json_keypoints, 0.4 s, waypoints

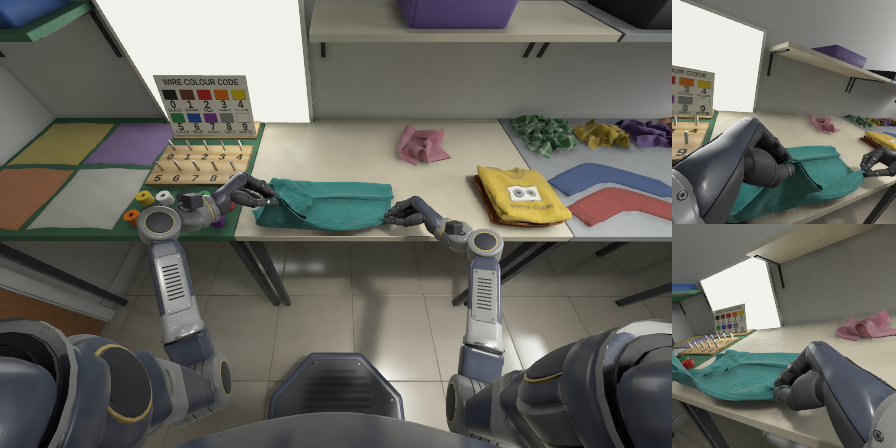R 506 -145 819, 16 82 -55, 96 0 28, 0, tips 14 37 125, 20 49 125, 5 49 126, -12 47 122, -27 49 109. L 500 153 905, 16 -82 -55, -96 0 -28, 0, tips 14 -36 125, 18 -50 125, 4 -49 126, -12 -47 122, -27 -49 109. Base. Head 0 55. Camera 105 0 1356, 57 0 -82, 0 -100 0
{"right": {"points": [486.6, -242.5, 885.5, 496.5, -144.5, 816.1, 515.7, -144.6, 821.7], "thumb": [14.5, 36.5, 125.5], "index": [19.9, 49.2, 125.1], "middle": [4.7, 48.8, 126.1], "ring": [-12.3, 46.8, 121.9], "little": [-27.3, 49.3, 108.9]}, "left": {"points": [481.4, 251.4, 971.5, 490.8, 153.3, 902.3, 510.0, 153.3, 907.9], "thumb": [14.2, -36.0, 125.2], "index": [18.2, -50.5, 125.5], "middle": [4.1, -48.9, 126.0], "ring": [-12.3, -47.4, 121.9], "little": [-27.4, -48.8, 109.5]}, "base": [0.0, 0.0, 0.000], "head": [0.002, 0.958]}

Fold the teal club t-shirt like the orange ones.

{"right": {"points": [511.9, -242.9, 889.3, 509.5, -144.6, 819.8, 529.5, -144.6, 822.0], "thumb": [18.0, 64.9, 113.7], "index": [19.5, 35.5, 119.3], "middle": [4.7, 41.3, 122.0], "ring": [-12.9, 46.9, 121.1], "little": [-27.2, 49.8, 108.9]}, "left": {"points": [527.9, 250.0, 978.1, 525.3, 151.9, 908.3, 545.2, 151.9, 910.5], "thumb": [17.5, -63.4, 114.3], "index": [19.3, -35.5, 119.6], "middle": [4.8, -40.7, 121.5], "ring": [-12.2, -48.0, 121.8], "little": [-27.5, -49.5, 109.2]}, "base": [-0.5, 0.1, 0.000]}
